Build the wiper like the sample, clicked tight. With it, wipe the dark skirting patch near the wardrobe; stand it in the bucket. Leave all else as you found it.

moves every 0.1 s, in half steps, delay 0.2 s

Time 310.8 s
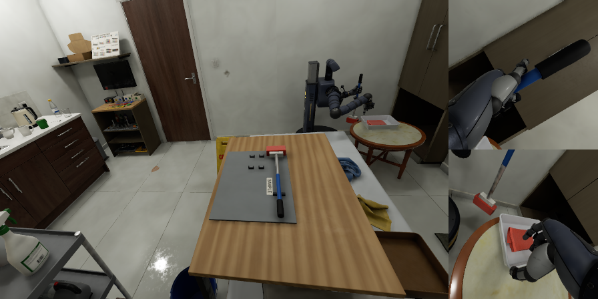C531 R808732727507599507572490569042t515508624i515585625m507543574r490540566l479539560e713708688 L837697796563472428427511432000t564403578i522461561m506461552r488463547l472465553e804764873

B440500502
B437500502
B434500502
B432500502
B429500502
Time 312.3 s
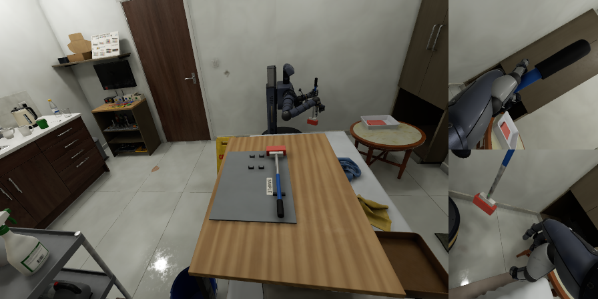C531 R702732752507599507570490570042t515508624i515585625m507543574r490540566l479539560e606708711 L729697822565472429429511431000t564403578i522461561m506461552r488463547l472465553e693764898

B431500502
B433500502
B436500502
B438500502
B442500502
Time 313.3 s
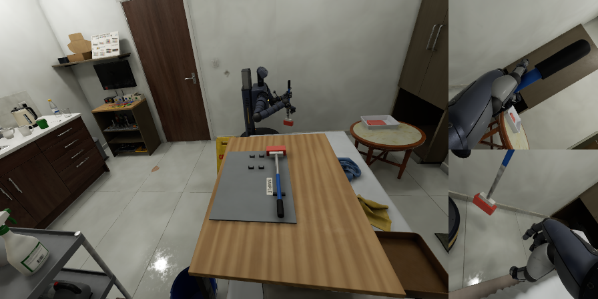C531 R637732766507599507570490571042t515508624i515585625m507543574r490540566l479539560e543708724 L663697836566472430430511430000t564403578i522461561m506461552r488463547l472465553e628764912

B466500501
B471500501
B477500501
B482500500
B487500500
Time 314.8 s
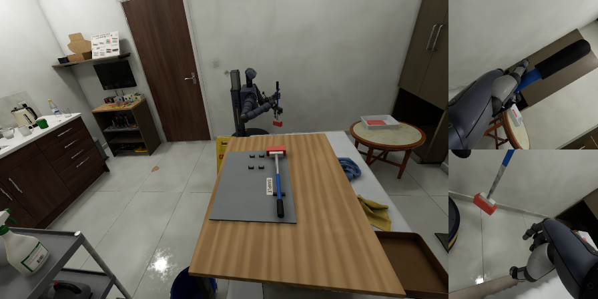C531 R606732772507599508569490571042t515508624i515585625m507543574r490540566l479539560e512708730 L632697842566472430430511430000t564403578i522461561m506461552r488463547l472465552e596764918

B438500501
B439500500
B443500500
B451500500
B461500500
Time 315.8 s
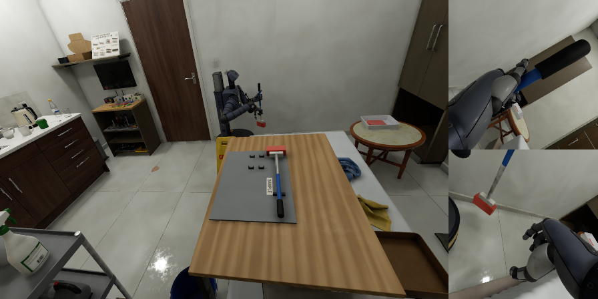C531 R560731781507599507569490571042t515508624i515585625m507543574r490540566l479539560e469708738 L586697852566472430430511429000t564403578i522461561m506461552r488463547l472465552e552764926

B489500508
B485500511
B482500513
B478500516
B475499519
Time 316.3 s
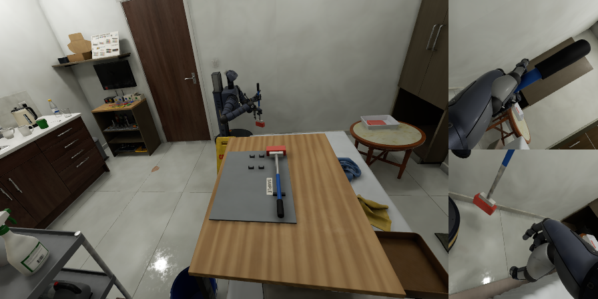C531 R557732784507599508567490573042t515508624i515585625m507543574r490540566l479539560e467708739 L581697855568472432432510428000t564403578i522461561m506461552r488463547l472465552e545764929

B472499522
B469499522
B465499523
L498498501 B462499527
B459499529
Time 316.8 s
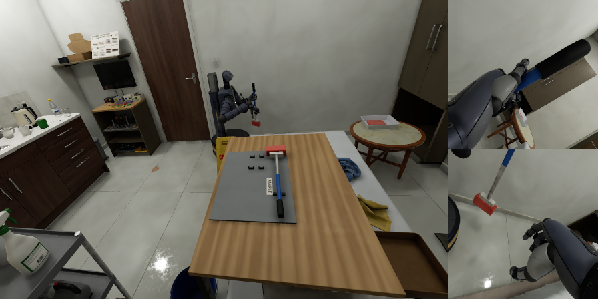C531 R549732792506599508562490578042t515508624i515585625m507543574r490540566l479539560e462708740 L568697864573472437437510423000t564403578i522461561m506461552r488463547l472465552e525764936

R501500502 B456499531
B453498534
B450498536
B448498536
B446498537
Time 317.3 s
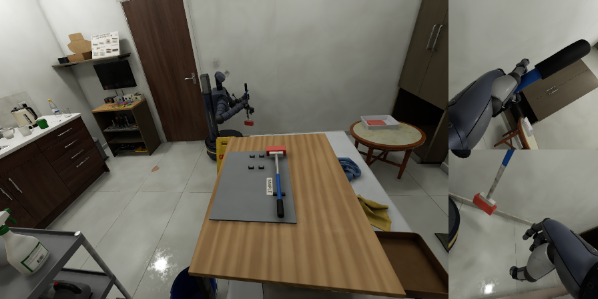C531 R537732802505599509553490584042t515508624i515585625m507543574r490540566l479539560e457708741 L548697876579472445446511417000t564403578i522461561m506461552r488463547l472465552e500764942

B443498541
B440497543
L498498501 B438497544
B436497544
B435497545
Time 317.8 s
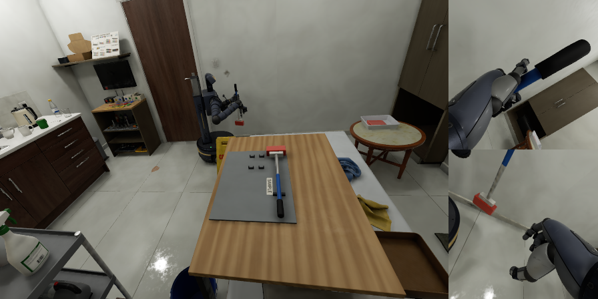C531 R515732815504599509538490592042t515508624i515585625m507543574r490540566l479539560e445708741 L514697890587472459461511409000t564403578i522461561m506461552r488463547l472465552e451764947

B433497548
B431497549
B429497550
B428496552
B427496553
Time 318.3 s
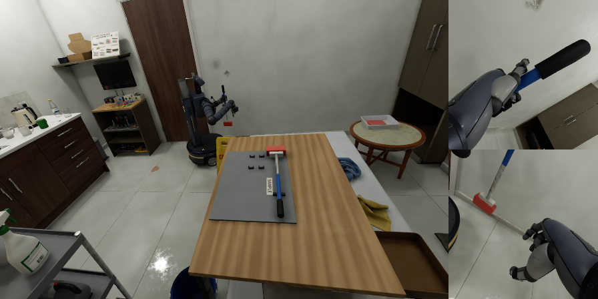C531 R489732824502599510521490597042t515508624i515585625m507543574r490540566l479539560e433708739 L474697897593472475477510403000t564403578i522461561m506461552r488463547l472465552e402764943

B426496552
B425496552
B424496553
B423496554
B423496554
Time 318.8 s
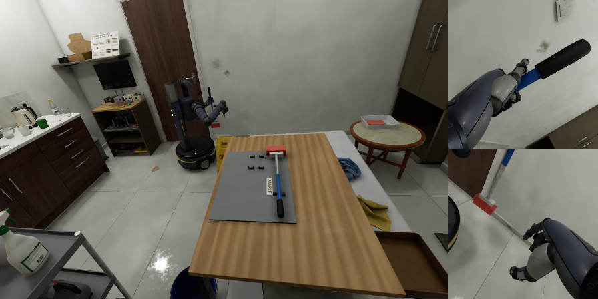C531 R460732829500599510501490599042t515508624i515585625m507543574r490540566l479539560e422708735 L430697898596472495497511401000t564403578i522461561m506461552r488463547l472465552e349764928

B423496555
B423496555
B422495555
B423495555
B423496553
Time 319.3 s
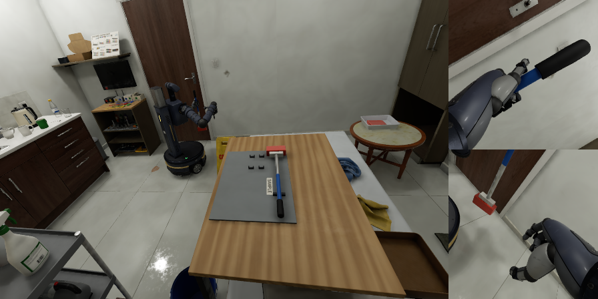C531 R428732828498599510481490598042t515508624i515585625m507543574r490540566l479539560e410708728 L385697889595472514518511402000t564403578i522461561m506461552r488463547l472465552e299764901

B424496551
B424496553
B425496553
B427496551
B428496551
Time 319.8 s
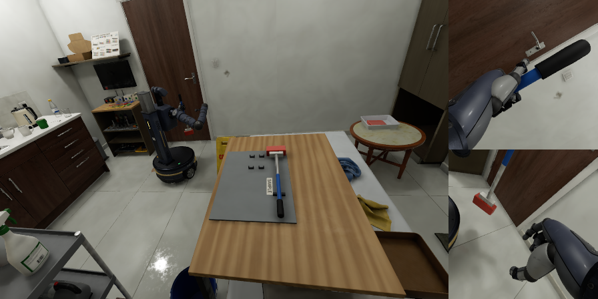C531 R397732820496599509461490591042t515508624i515585625m507543574r490540566l479539560e401708718 L343697871590472534538510408000t564403578i522461561m506461552r488463547l472465552e257764866

B429496549
B430496548
B432497546
B433497544
B435497543
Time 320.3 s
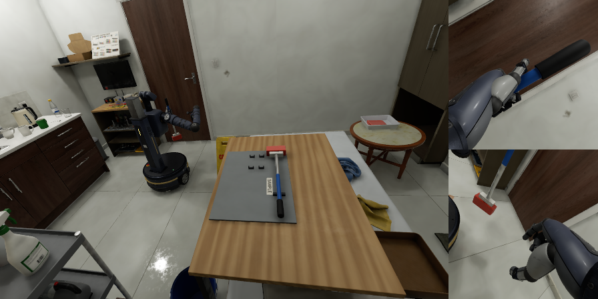C531 R371732808494599508444490582042t515508624i515585625m507543574r490540566l479539560e394708709 L307697847581472551555511417000t564403578i522461561m506461552r488463547l472465552e224764825

B437497543
B440497541
B442498538
B444498536
B447498535
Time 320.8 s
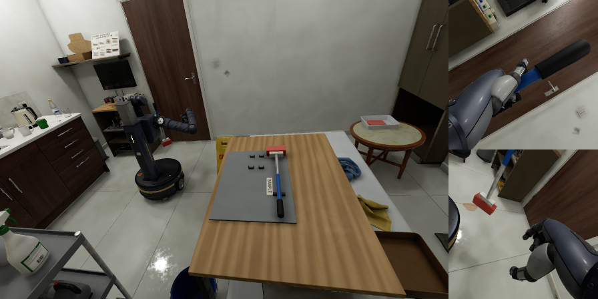C531 R350732792493599507430490571042t515508624i515585625m507543574r490540566l479539560e390708699 L280697820572472564569511428000t564403578i522461561m506461552r488463547l472465552e203764785

B449498535
L501500502 B452498531
B455499529
B458499527
B460499526
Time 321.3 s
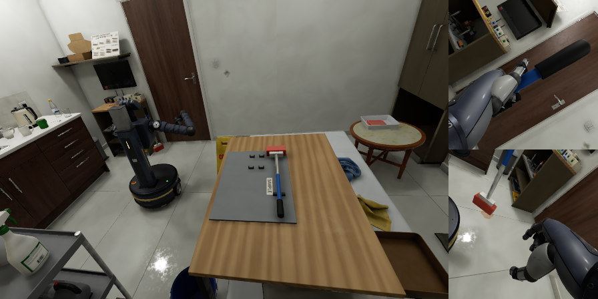C531 R336732778492599506422490562042t515508624i515585625m507543574r490540566l479539560e388708692 L264697797563472573577511437000t564403578i522461561m506461552r488463547l472465552e193764757

B463499524
B467500520
B470500518
B473500518
R502500499 L502500499 B477500517
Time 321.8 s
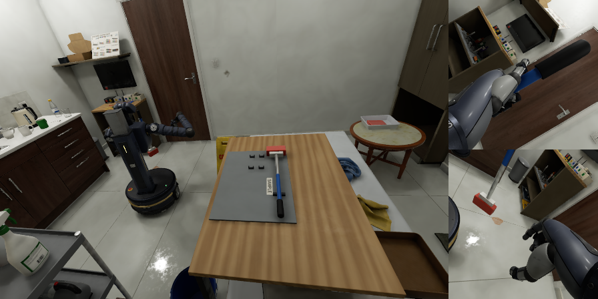C531 R326732765491599505416490553042t515508624i515585625m507543574r490540566l479539560e387708684 L252697776555472579583511446000t564403578i522461561m506461552r488463547l472465552e185764726

B480500514
L501500502 B483500512
B487500510
B491500508
B494500506
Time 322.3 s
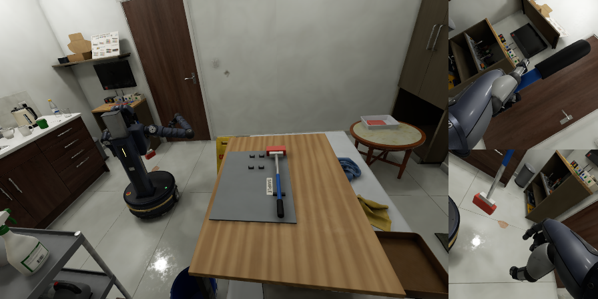C531 R323732758491599505413490549042t515508624i515585625m507543574r490540566l479539560e387708680 L248697765551472582586511450000t564403578i522461561m506461552r488463547l472465552e184764714

hold
B496500502
B490500502
R499498498 B480500501
B471500499
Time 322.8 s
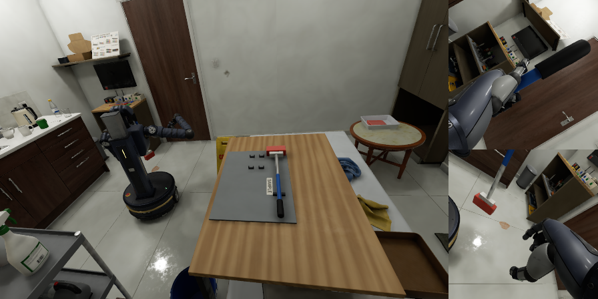C531 R321732755491599505413490548042t515508624i515585625m507543574r490540566l479539560e387708678 L246698762549472582587510451000t564403578i522461561m506461552r488463547l472465552e183764708

B463500498
B456500498
B450500498
B444500498
B438500499
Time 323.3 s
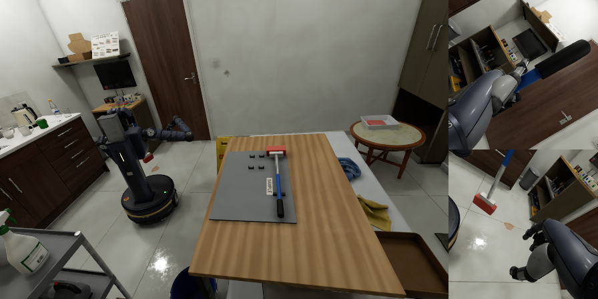C531 R323732737491599505412490547042t515508624i515585625m507543574r490540566l479539560e389708658 L248697743549472582587511452000t564403578i522461561m506461552r488463547l472465552e185764688

B434500499
B431500500
B430500500
B429500500
B429501500
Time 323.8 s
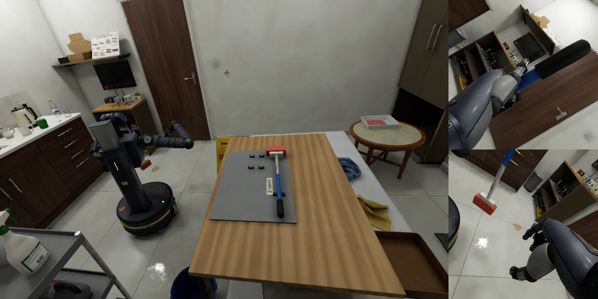C531 R326732702491599505412490547042t515508624i515585625m507543574r490540566l479539560e392708622 L251697708549472582587511452000t564403578i522461561m506461552r488463547l472465552e188764652

B431501500
B434500501
B438500502
B443500501
B448500500
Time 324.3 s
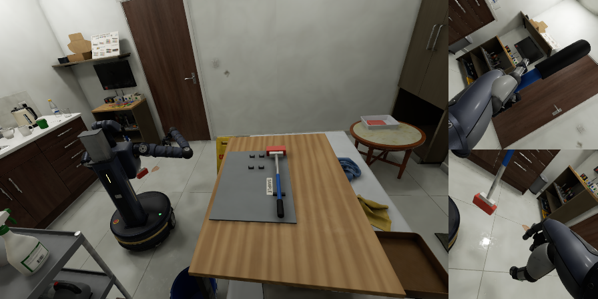C531 R329732666491599505412490547042t515508624i515585625m507543574r490540566l479539560e395708586 L254697672549472582587511452000t564403578i522461561m506461552r488463547l472465552e191764616

B455500500
B463500500
B471500500
B479500500
B488500500
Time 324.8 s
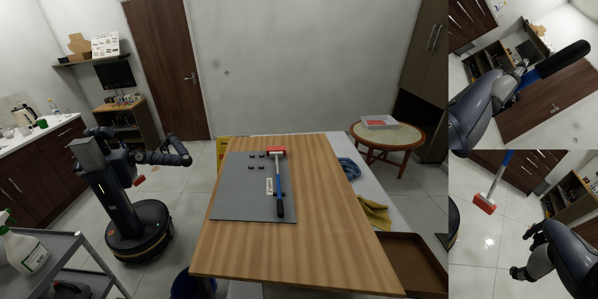C531 R331731641491599505412490547042t515508624i515585625m507543574r490540566l479539560e397708564 L256697647549472582587511452000t564403578i522461561m506461552r488463547l472465552e193764594

B497500497
B503500485
B507500469
R501500497 L502498499 B509500459
B509500462
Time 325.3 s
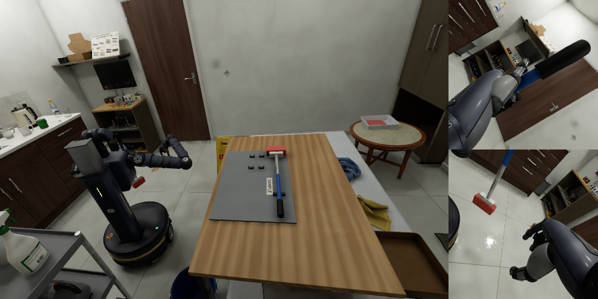C531 R334732635491599505414490550042t515508624i515585625m507543574r490540566l479539560e398708556 L259697644552472581585510449000t564403578i522461561m506461552r488463547l472465552e196764595

B505500477
hold
R498498501 B500500500
B501500499
B501500496
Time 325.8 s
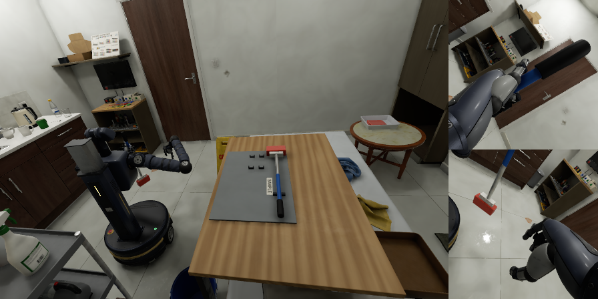C531 R342732631491599506419490558042t515508624i515585625m507543574r490540566l479539560e398708548 L269697646559472576580511441000t564403578i522461561m506461552r488463547l472465552e200764602

B501500493
B502500490
B502500489
B502500488
B503500488
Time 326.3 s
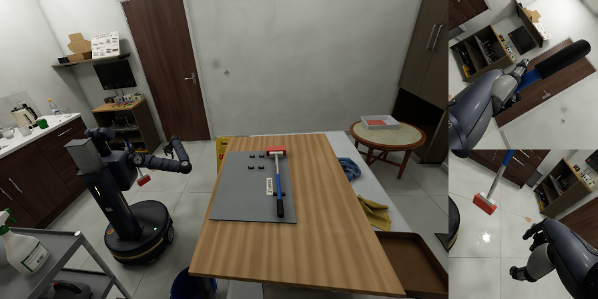C531 R344732630492599506420490559042t515508624i515585625m507543574r490540566l479539560e398708545 L271697647561472574579511440000t564403578i522461561m506461552r488463547l472465552e201764605

B503500486
B503500485
B503500484
B504500484
B504500483
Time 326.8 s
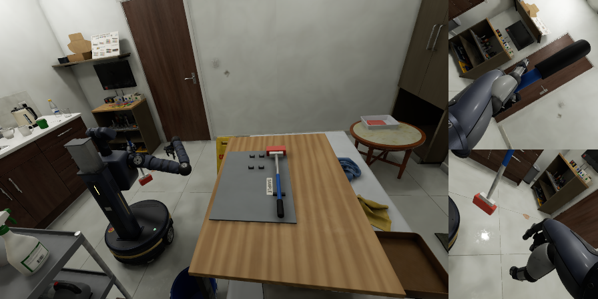C531 R349732627492599507423490563042t515508624i515585625m507543574r490540566l479539560e398708539 L276697648564472571576511436000t564403578i522461561m506461552r488463547l472465552e205764609

B504500482
B504500482
B504500482
B504500482
B503500483
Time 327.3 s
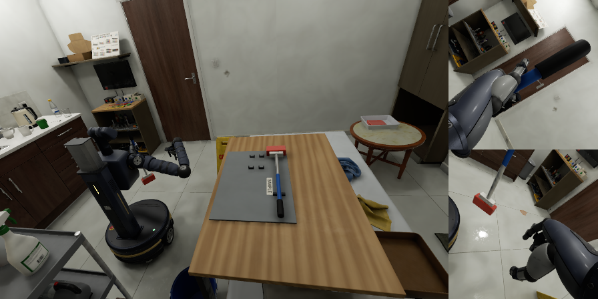C531 R353732624492599507427490568042t515508624i515585625m507543574r490540566l479539560e398708534 L282697649568472567572511431000t564403578i522461561m506461552r488463547l472465552e208764614

B503500483
B503500484
B504500484
B504500485
B503500486
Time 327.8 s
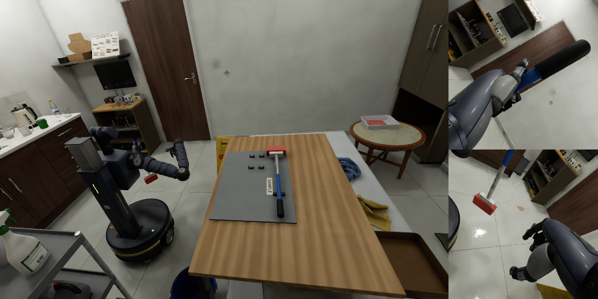C531 R359732619493599507432490573042t515508624i515585625m507543574r490540566l479539560e397708526 L290697649573472562567511427000t564403578i522461561m506461552r488463547l472465552e214764620

B502500488
B502500489
B502500490
B502500492
B502500494
